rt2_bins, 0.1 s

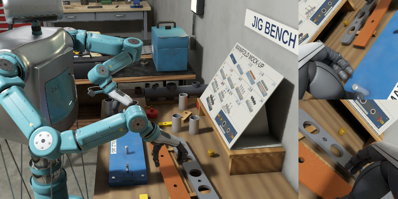R 637 -186 56, 4 2 -100, 88 46 4, 63, tips 15 8 125, 21 86 125, 4 86 126. L 407 28 75, 6 -3 -100, -100 -1 -6, 39, tips 15 -20 124, 21 -74 125, 4 -74 125. Base. Camera 809 -1063 713, -24 87 -43, 97 26 -1

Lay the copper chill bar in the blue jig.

0 128 128 128 128 128 128 88 128 128 128 128 128 128 128 128 128 133 128 131 131 130 128 152 128 128 128 128 128 128 128 128 128 128 128 128
